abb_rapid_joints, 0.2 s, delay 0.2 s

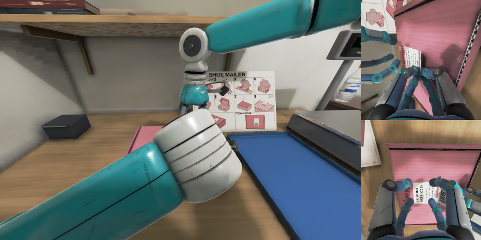R joints 84 25 -85 73 90 -77 -72, 503 -60 142, -1 0 -100, -71 70 1, 50, tips 0 -32 123, 31 0 123, 0 32 123, -32 0 123. L joints 27 -2 -58 101 -24 -93 108, 424 -25 113, 76 0 -65, -45 -71 -54, 0, tips 0 5 122, 6 0 122, 0 -6 122, -5 0 123. Torso joints 479. Base. Head -3 29. Camera 167 -5 340, 88 -4 -48, -5 -100 0
T_ROB_R: MoveAbsJ [83.8,24.9,-84.7,72.5,90.1,-76.7,-71.6], vmax, fine, tool0;
T_ROB_R: g_MoveTo 50.3;
T_ROB_R: Set_thumb [0.0,-31.8,123.4];
T_ROB_R: Set_index [31.3,0.0,123.3];
T_ROB_R: Set_middle [0.0,31.9,122.8];
T_ROB_R: Set_ring [-31.6,0.0,123.0];
T_ROB_L: MoveAbsJ [27.2,-1.6,-58.4,101.5,-24.1,-93.4,107.6], vmax, fine, tool0;
T_ROB_L: g_MoveTo 0.0;
T_ROB_L: Set_thumb [0.0,5.2,121.5];
T_ROB_L: Set_index [5.9,0.0,122.0];
T_ROB_L: Set_middle [0.0,-5.7,122.2];
T_ROB_L: Set_ring [-5.5,0.0,123.2];
Set_torso [479.1];
Set_base [0.0,0.0,0.0];
Set_head [-2.8,28.6];

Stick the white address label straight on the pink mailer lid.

T_ROB_R: MoveAbsJ [82.0,17.5,-85.7,66.5,87.5,-74.8,-70.2], vmax, fine, tool0;
T_ROB_R: g_MoveTo 50.6;
T_ROB_R: Set_thumb [0.0,-32.3,123.1];
T_ROB_R: Set_index [31.7,0.0,123.3];
T_ROB_R: Set_middle [0.0,32.2,122.9];
T_ROB_R: Set_ring [-32.3,0.0,123.3];
T_ROB_L: MoveAbsJ [27.1,-1.6,-58.3,101.5,-24.0,-93.4,107.6], vmax, fine, tool0;
T_ROB_L: Set_thumb [0.0,-20.9,99.5];
T_ROB_L: Set_index [-27.1,1.0,91.0];
T_ROB_L: Set_middle [0.0,31.3,84.7];
T_ROB_L: Set_ring [32.0,0.0,84.2];
